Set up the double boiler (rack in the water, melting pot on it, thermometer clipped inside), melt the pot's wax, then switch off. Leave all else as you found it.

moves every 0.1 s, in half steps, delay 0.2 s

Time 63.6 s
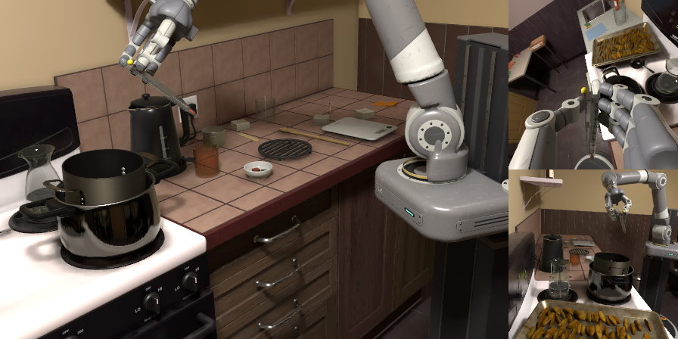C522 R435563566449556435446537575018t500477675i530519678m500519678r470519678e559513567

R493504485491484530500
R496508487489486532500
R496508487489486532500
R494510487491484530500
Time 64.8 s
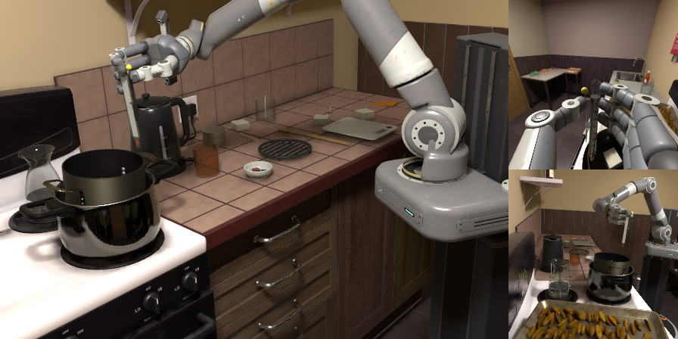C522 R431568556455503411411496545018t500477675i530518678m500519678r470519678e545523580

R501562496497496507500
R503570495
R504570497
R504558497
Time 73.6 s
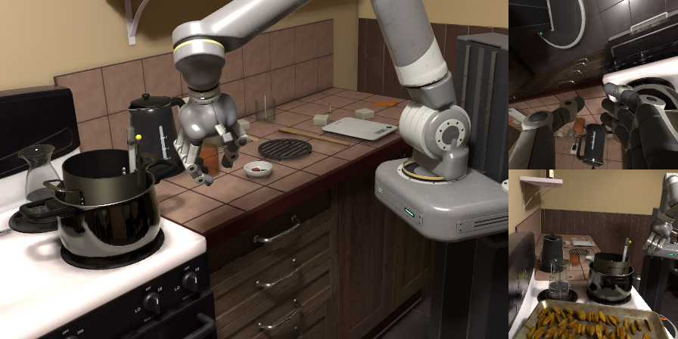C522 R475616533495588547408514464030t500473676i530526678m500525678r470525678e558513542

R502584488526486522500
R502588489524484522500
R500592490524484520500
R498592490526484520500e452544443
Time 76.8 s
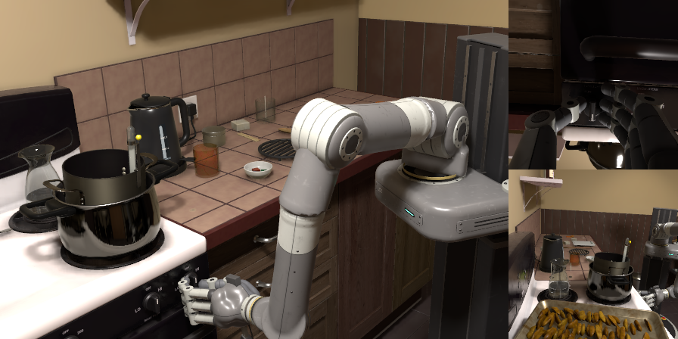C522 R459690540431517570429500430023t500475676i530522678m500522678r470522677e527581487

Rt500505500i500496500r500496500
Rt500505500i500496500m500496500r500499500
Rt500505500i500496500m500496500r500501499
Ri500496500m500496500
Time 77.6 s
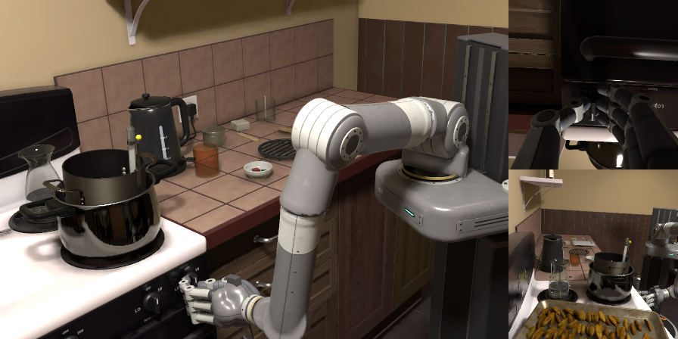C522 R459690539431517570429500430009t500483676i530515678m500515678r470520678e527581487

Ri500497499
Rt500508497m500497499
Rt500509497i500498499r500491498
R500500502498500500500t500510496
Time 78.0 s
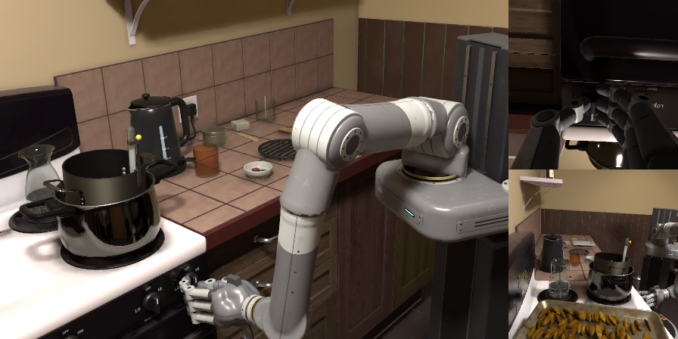C522 R459690539431517570429500430008t500483676i530513677m500514677r470520679e527582487

R500500500493500505500i500498499m500497499r500490497
R498500500488502510500t500511496m500496499
R498498500482502515500t500511495r500489496
R498498498477500522500t500512495i500498500m500496498
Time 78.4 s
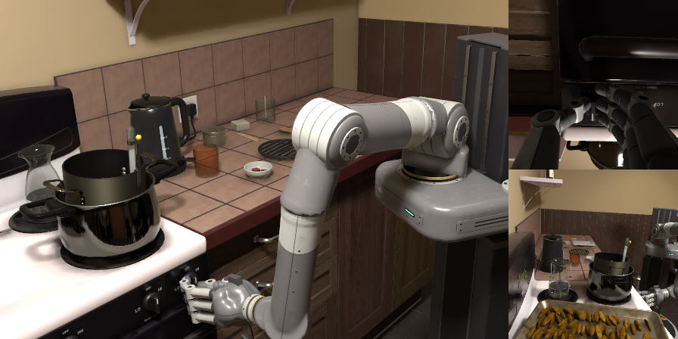C522 R459690539430517569429494429007t500484676i530511676m500514677r470520679e527581487

R496498499476500524500t500513494m500496498r500488496
R496498499474502525500t500514494r500487496
R495498497474502525500t500515493i500498499
R493498497474502525500t500516493
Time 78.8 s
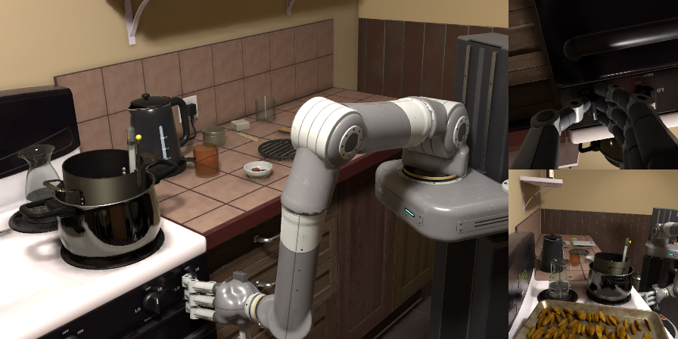C522 R459689539427516566433471432007t500483676i530509676m500513677r470520679e526581488

R494498499472500527500e488502512
R494498499472500527500
R496498499474502525500
R495498497473502523500
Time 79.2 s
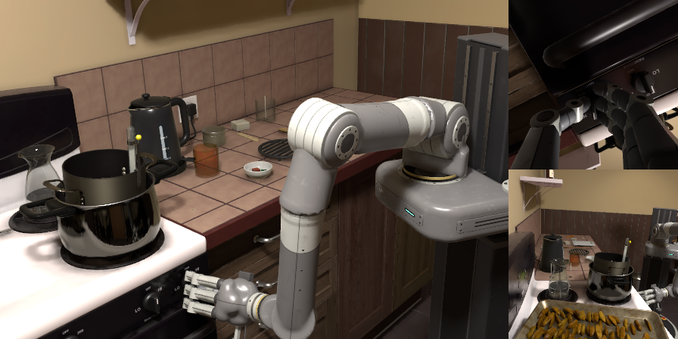C522 R459689539424514563441446440007t500483676i530508675m500513677r470519679e525582489

R493498497474500525500
R493498497474500525500
R493498497473500523500
R493498497475498522500
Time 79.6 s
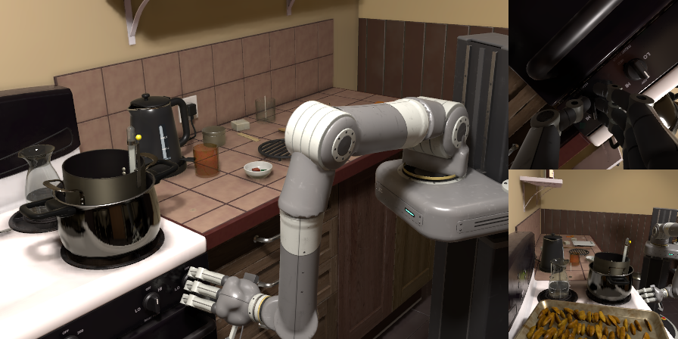C522 R458689538422510561455423455007t500483676i530508675m500513677r470519679e524583490

R493498497481498517500
R493500497486500511500
hold
hold
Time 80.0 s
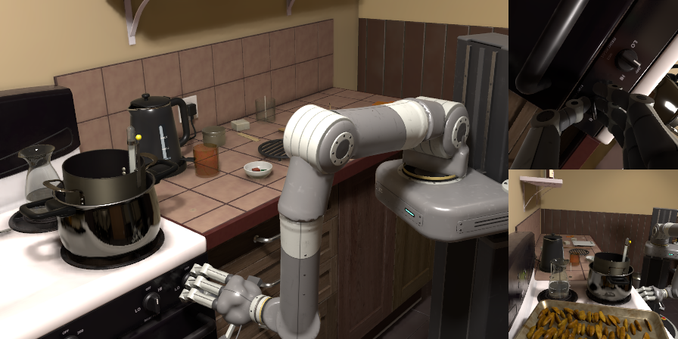C522 R458688538420508560465414464007t500483676i530508675m500513677r470519679e523585490

hold
R496500499498498498500t500508497m500498499r500494498
Rt500499500m500499500r500499500
Rt500498500i500502500m500502500r500502500
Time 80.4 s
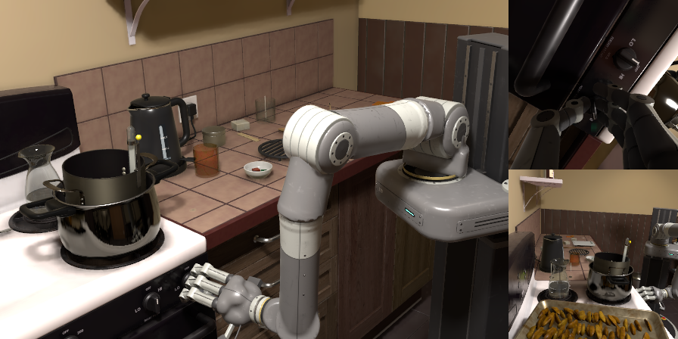C522 R458688538420508560465413464007t500483676i530508675m500513677r470519679e523585490

Rt500497500i500503500m500503500r500503500
Rt500497500i500505500m500504500r500505500
Rt500496500i500507501m500505500r500503500
Rt500496500i500508502m500505501r500500499
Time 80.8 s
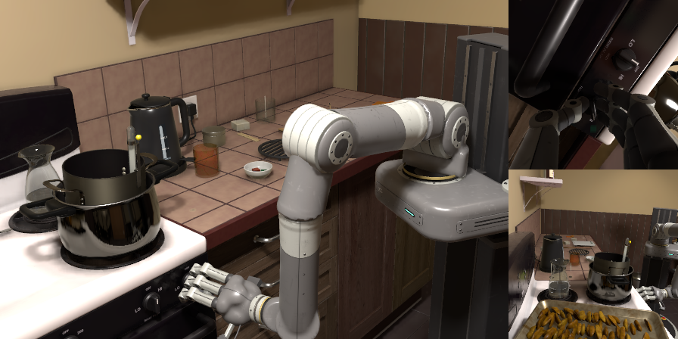C522 R457688538420509559465413465014t500479676i530511675m500517677r470523679e523584490

Ri500508503
hold
Rr500499500
Ri500502500m500501500
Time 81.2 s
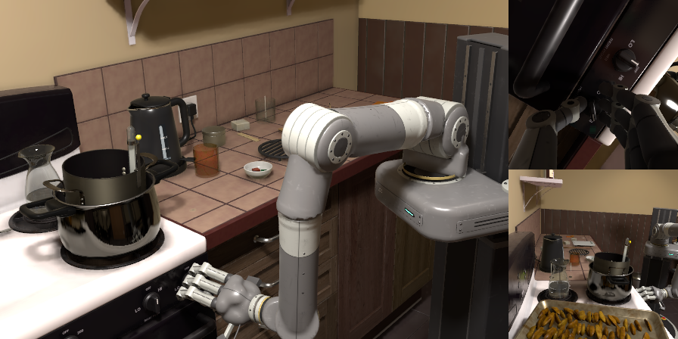C522 R457688538420509559464413465021t500476676i530520678m500520678r470522678e523584490

hold
Ri500501500
hold
hold
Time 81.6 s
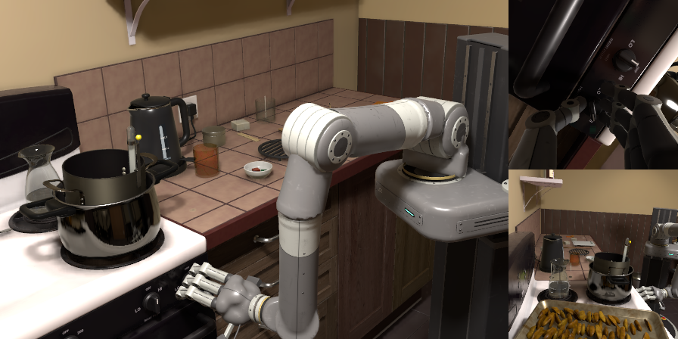C522 R457688538420509559464413465022t500476676i530521678m500521678r470522678e523584490

R510500488t500496500i500504500m500504500r500504500
R522498476
R535488464498504502500t500488500i500512500m500512500r500512500
R538472459497510505500t500482500i500519500m500519500r500518500
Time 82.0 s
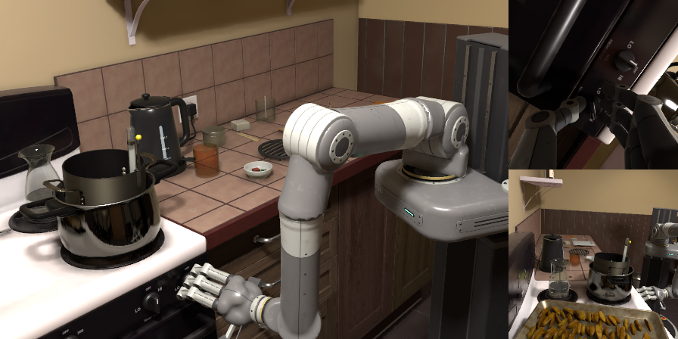C522 R460688535420509559464413465027t500474676i530524678m500524678r470524678e524584489

R530448463491520510500t500481500i500520500m500520500r500519500
R522426472488528514500
R514416475488530516500r500507500
R514416475488530514500e515440516
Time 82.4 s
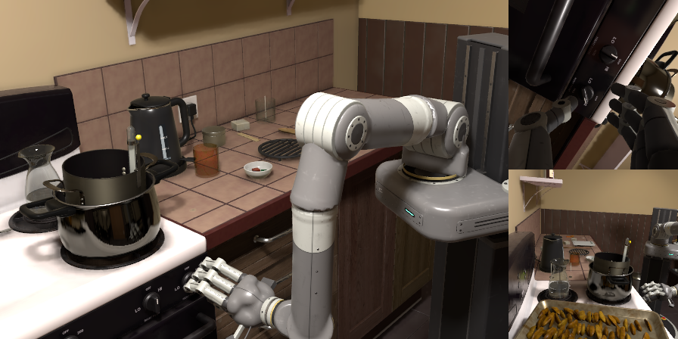C522 R467675527430507571467408477066t500455676i530544678m500544678r470544678e529574487

R514420477486532514500
R511422480485530517500
R505424483485528517500
R502428486483526517500
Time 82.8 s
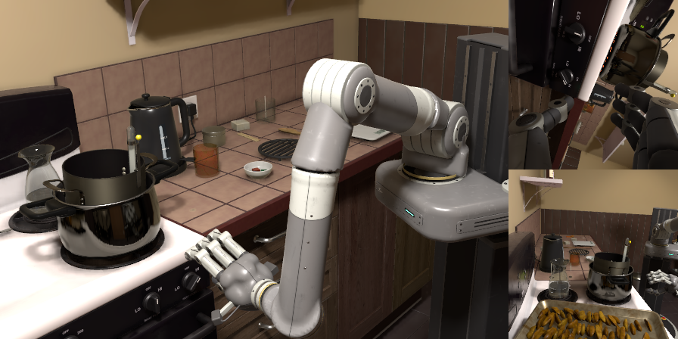C522 R470660523444509583473404492069t500453676i530545678m500545678r470545678e533561491

R496434490481524519500
R493442495479522520500
R488448498477518520500
R484454503477516520500
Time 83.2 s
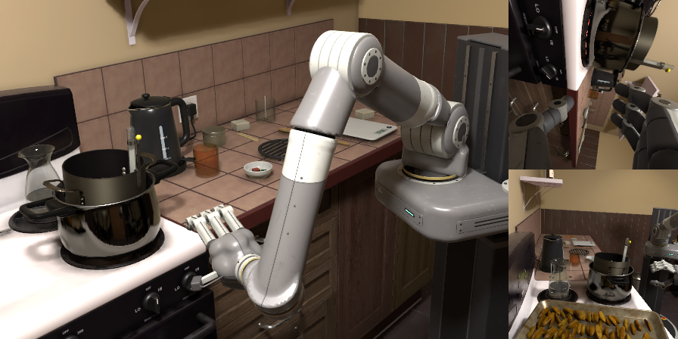C522 R470644520460517590489402514069t500453676i530545678m500545678r470545678e536551496

R481460505477514520500e496466539
R477464506475512522500
R477466508473510523500
R479466510473510523500
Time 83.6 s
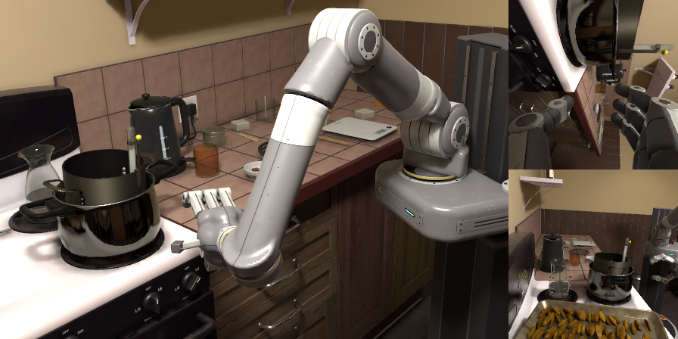C522 R466636521465526590505405530069t500453676i530545678m500546678r470545678e536543505

R479460510473510521500
R477452510473508519500
R480442512470504515500
R482436513468502513500
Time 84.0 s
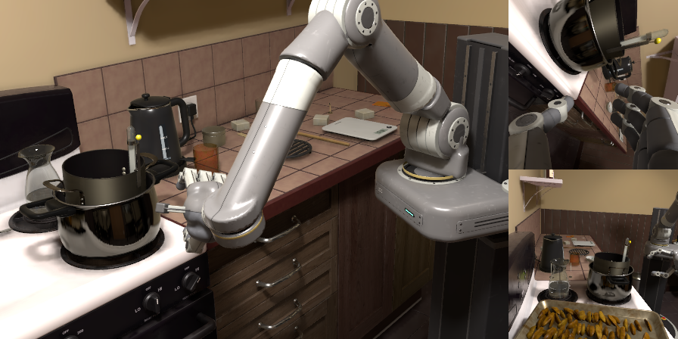C522 R461628523466539585522415548069t500453676i530545678m500546678r470545678e538534514

R482426515465500512500
R482422515465500510500
R479422518465502510500
R475428518467504512500
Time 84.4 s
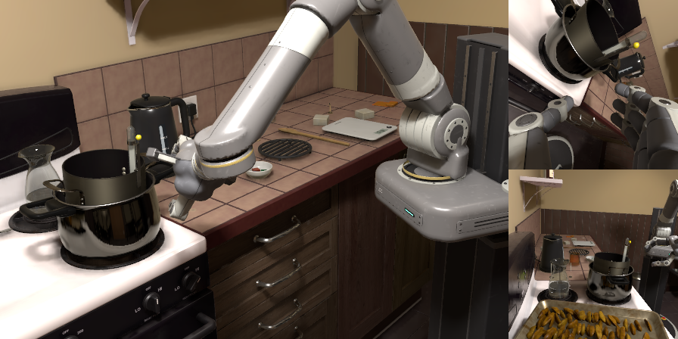C522 R457610526462559572531435570069t500453676i530545678m500546678r470545678e548521529

R471436519469508511500
R467444520469514511500
R463452520471518509500
R463456520471520509500
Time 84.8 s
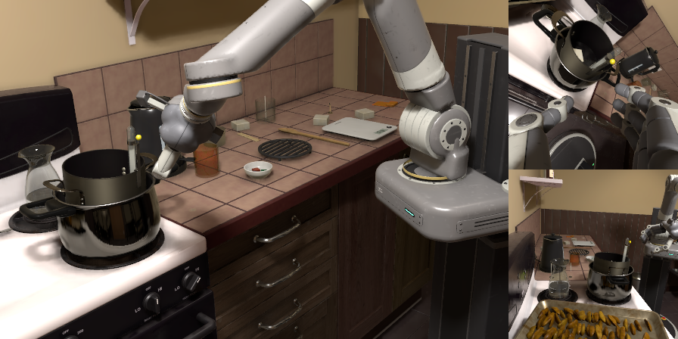C522 R451598529461569560540454579069t500453676i530545678m500546678r470545678e555515538

R463458520473520511500
R463458520473520511500
R463460522473520511500
R463460522473520511500
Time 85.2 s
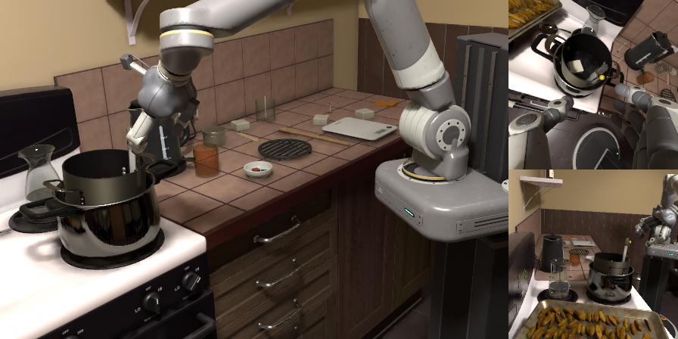C522 R442588534465580549557477579069t500453676i530545678m500546678r470545678e554515542

R465460520473520509500
R466464518475518508500
R474474514481514507500
R484482511487508506500
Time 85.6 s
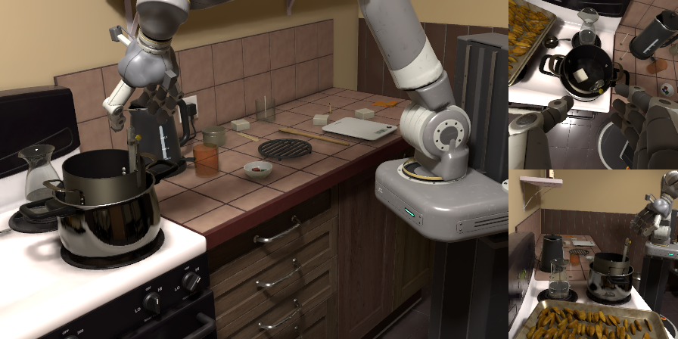C522 R434580538466586538569495572069t500453676i530545678m500546678r470545678e551516545

R493490505492504503500
R498496500
hold
hold
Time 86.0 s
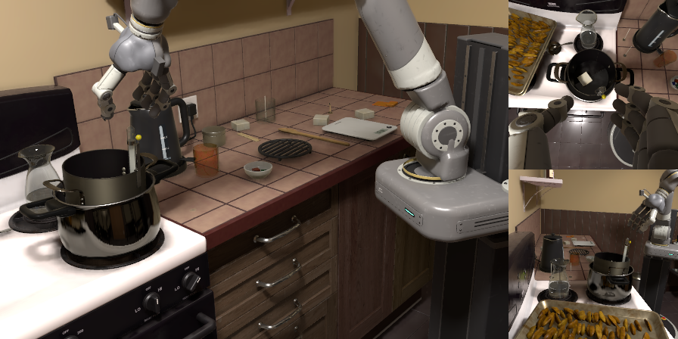C522 R433578539465587535571500570069t500453676i530545678m500546678r470545678e550517546

hold
hold
hold
hold
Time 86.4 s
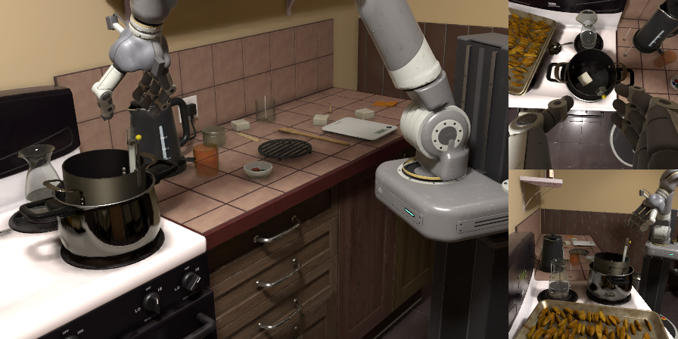C522 R433578539465587535571500570069t500453676i530545678m500546678r470545678e550517546

hold
hold
hold
hold
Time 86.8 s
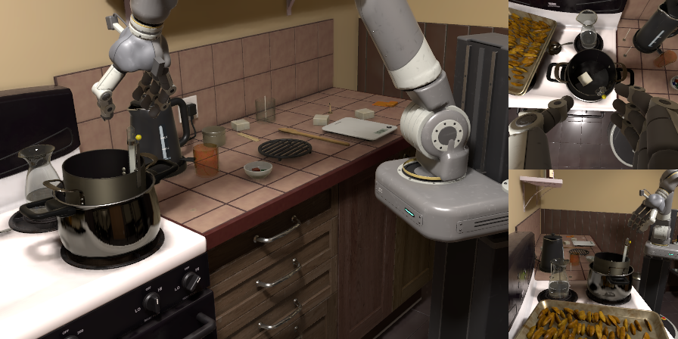C522 R433578539465587535571500570069t500453676i530545678m500546678r470545678e550517546

hold
hold
hold
hold
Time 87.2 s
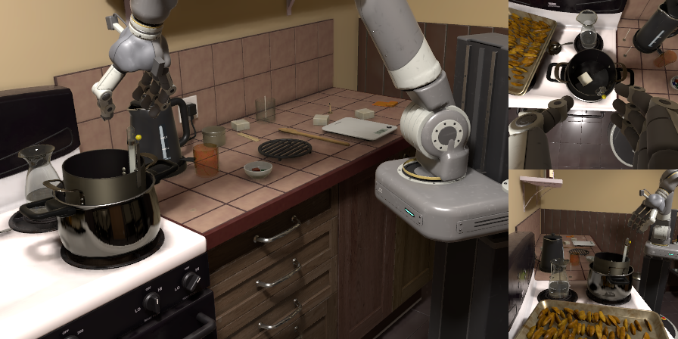C522 R433578539465587535571500570069t500453676i530545678m500546678r470545678e550517546

hold
hold
hold
hold
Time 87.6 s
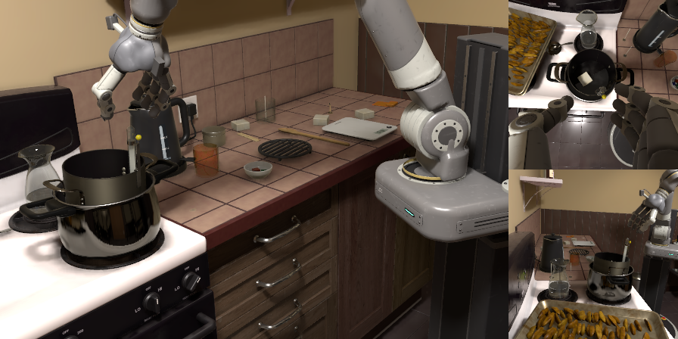C522 R433578539465587535571500570069t500453676i530545678m500546678r470545678e550517546

hold
hold
hold
hold
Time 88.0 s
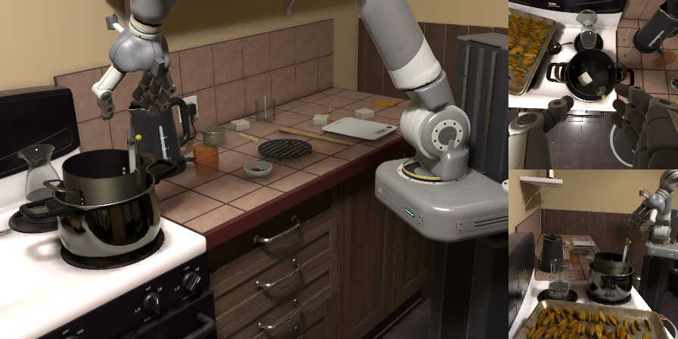C522 R433578539465587535571500570069t500453676i530545678m500546678r470545678e550517546

hold
hold
hold
hold
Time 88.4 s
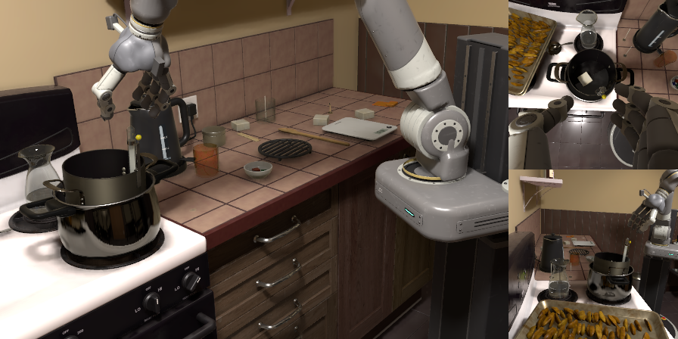C522 R433578539465587535571500570069t500453676i530545678m500546678r470545678e550517546

hold
hold
hold
hold
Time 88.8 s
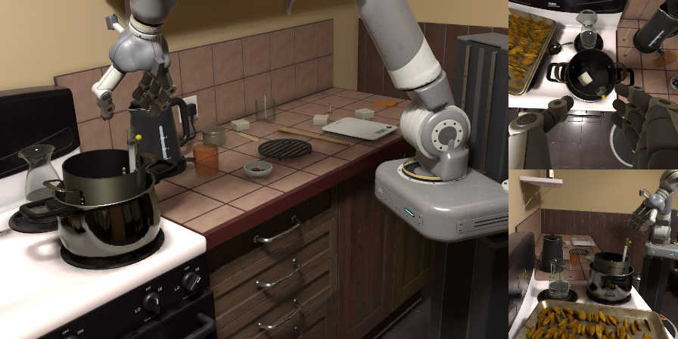C522 R433578539465587535571500570069t500453676i530545678m500546678r470545678e550517546

hold
hold
hold
hold
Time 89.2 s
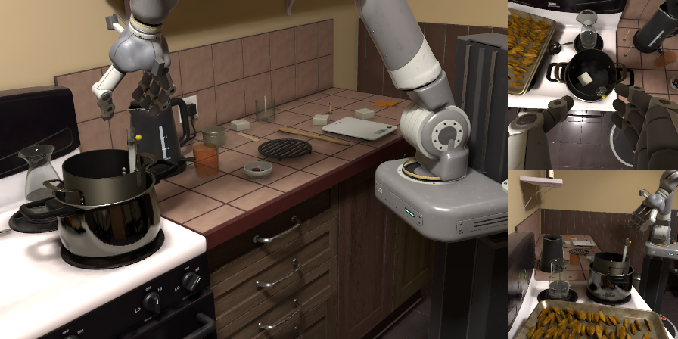C522 R433578539465587535571500570069t500453676i530545678m500546678r470545678e550517546

hold
hold
hold
hold
